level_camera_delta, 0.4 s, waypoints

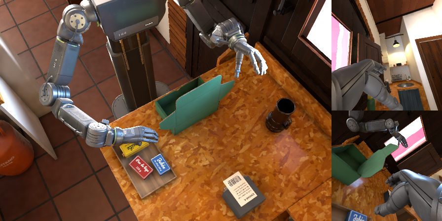R -125 1124 464, 47 88 -7, 86 -43 28, 62, tips 13 4 105, 18 78 106, 3 78 105, -10 79 102, -24 80 90. L 234 911 611, 0 44 -90, -57 73 36, 81, tips 13 10 103, 18 -89 104, 3 -90 105, -11 -90 102, -24 -88 86. Base. Camera 1307, -4 89 46, 100 5 0

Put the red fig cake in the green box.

R459593467495451545505t500496500i500501499m500501500r500500500l500500500 L500500500 B500500500
